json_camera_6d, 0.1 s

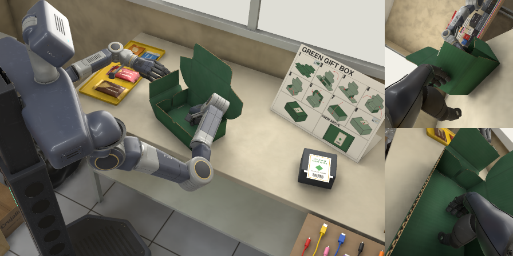R 19 0 1763, 0 70 71, -49 -62 61, 50, tips 15 15 124, 21 79 126, 4 80 126, -12 80 122, -27 82 109. L -133 -191 1861, 71 58 41, -50 -1 87, 66, tips 15 -6 125, 21 -87 126, 4 -88 125, -12 -89 122, -27 -90 109. Base. Camera 1263, 2 -71 -71
{"right": {"position": [0.019, 0.000, 1.763], "rotation": [-0.870, 0.354, -0.344, -0.493, -0.619, 0.611], "gripper": 0.050, "thumb": [0.015, 0.015, 0.124], "index": [0.021, 0.079, 0.126], "middle": [0.004, 0.080, 0.126], "ring": [-0.012, 0.080, 0.122], "little": [-0.027, 0.082, 0.109]}, "left": {"position": [-0.133, -0.191, 1.861], "rotation": [-0.504, 0.817, -0.281, -0.495, -0.006, 0.869], "gripper": 0.066, "thumb": [0.015, -0.006, 0.125], "index": [0.021, -0.087, 0.126], "middle": [0.004, -0.088, 0.125], "ring": [-0.012, -0.089, 0.122], "little": [-0.027, -0.090, 0.109]}, "base": [0.000, 0.000, 0.000]}

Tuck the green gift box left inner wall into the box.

{"right": {"position": [0.020, 0.011, 1.775], "rotation": [-0.873, 0.352, -0.339, -0.488, -0.591, 0.642], "gripper": 0.058, "thumb": [0.015, 0.014, 0.125], "index": [0.020, 0.095, 0.126], "middle": [0.004, 0.080, 0.126], "ring": [-0.012, 0.080, 0.122], "little": [-0.027, 0.081, 0.109]}, "left": {"position": [-0.115, -0.181, 1.843], "rotation": [-0.487, 0.816, -0.310, -0.469, 0.055, 0.881], "gripper": 0.067, "thumb": [0.015, -0.006, 0.125], "index": [0.021, -0.087, 0.126], "middle": [0.004, -0.088, 0.125], "ring": [-0.012, -0.089, 0.122], "little": [-0.028, -0.090, 0.109]}, "base": [0.000, 0.000, 0.000]}
